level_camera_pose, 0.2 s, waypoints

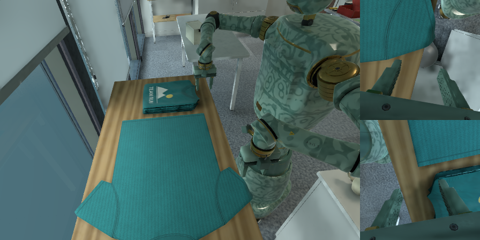R 104 616 926, 0 100 0, -99 0 -11, 60. L 228 617 396, 1 100 0, 99 -1 10, 60. Base. Camera 1617, -3 68 74, 100 4 0
R526654482500600500401500489060 L557654349501600500599499510060 B500500500

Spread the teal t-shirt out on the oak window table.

R526656482500600500401500489057 L557656349501600500599499510057
